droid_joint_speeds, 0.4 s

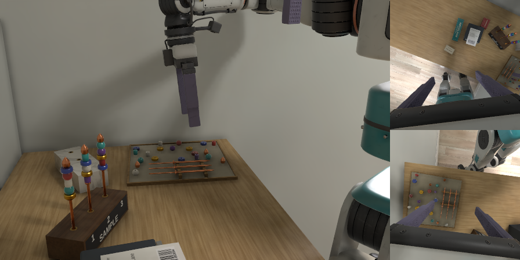R joints 80 120 -82 121 -79 90 34, 203 -501 161, -5 12 -99, 54 84 7, 128. L joints 130 2 -92 77 -51 98 -103, 369 -51 403, 0 0 -100, 0 -100 0, 128. Torso joints 381. Base. Camera 770 158 416, -63 -71 -32, -75 66 0

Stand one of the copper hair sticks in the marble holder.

[0.03, 0.00, -0.05, -0.01, -0.14, 0.08, 0.02, 0.00, 0.00, 0.00, 0.00, 0.00, 0.00, 0.00, 0.00, 0.00, 0.001, 0.000, 0.000, 0.000]
